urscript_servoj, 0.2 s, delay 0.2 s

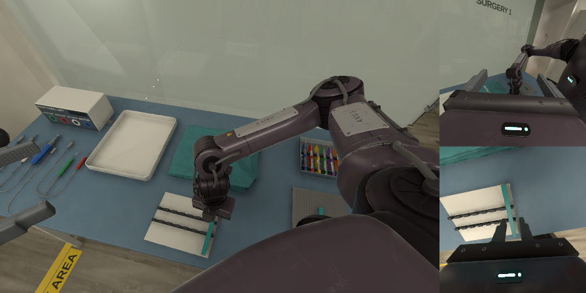R joints 69 46 -102 117 -72 -25 31, 333 -156 955, 0 0 -100, -79 -61 0, 27. L joints 9 44 17 135 -66 34 -108, 364 89 1369, 8 -99 -7, -99 -9 7, 110. Torso joints 905. Base. Camera 119 -39 1609, 52 -33 -78, -53 -85 0
servoj([1.2006, 0.7997, -1.7722, 2.0362, -1.2560, -0.4422, 0.5328]) # right
rq_move(192) # right
servoj([0.1511, 0.7652, 0.2956, 2.3547, -1.1585, 0.5888, -1.8788]) # left
rq_move(0) # left
set_torso([0.905])
set_base([0.000, 0.000, 0.0000])

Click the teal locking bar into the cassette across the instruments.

servoj([1.1611, 0.7290, -1.8035, 1.9554, -1.1927, -0.4722, 0.4182]) # right
servoj([0.1482, 0.7646, 0.2989, 2.3556, -1.1591, 0.5904, -1.8801]) # left
set_base([0.000, 0.000, -0.0001])
